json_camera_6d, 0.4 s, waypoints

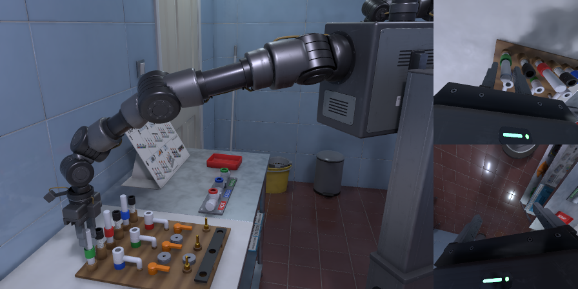R 594 -249 1405, 1 94 33, -93 13 -35, 110. L -366 264 972, 1 94 33, 23 -32 92, 34. Camera 682, -1 -94 -33
{"right": {"position": [0.594, -0.249, 1.405], "rotation": [0.369, 0.303, -0.879, -0.930, 0.128, -0.346], "gripper": 0.110}, "left": {"position": [-0.366, 0.264, 0.972], "rotation": [-0.973, -0.064, 0.220, 0.229, -0.323, 0.918], "gripper": 0.034}}

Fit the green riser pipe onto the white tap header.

{"right": {"position": [0.595, -0.249, 1.405], "rotation": [0.364, 0.303, -0.881, -0.931, 0.126, -0.342], "gripper": 0.110}, "left": {"position": [-0.365, 0.277, 0.977], "rotation": [-0.973, -0.067, 0.219, 0.229, -0.324, 0.918], "gripper": 0.034}}
